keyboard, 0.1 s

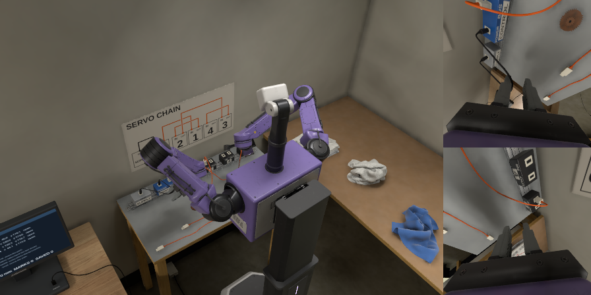R 129 1385 1493, 17 83 53, -32 -46 83, 26. L -226 1400 1214, -56 83 5, 61 46 -64, 27. Base. Camera 1550, 0 67 74, 100 0 0

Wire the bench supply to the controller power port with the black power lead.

R> d15 f7 k1 q1 l4 L> d6 f7 s6 k4 x1
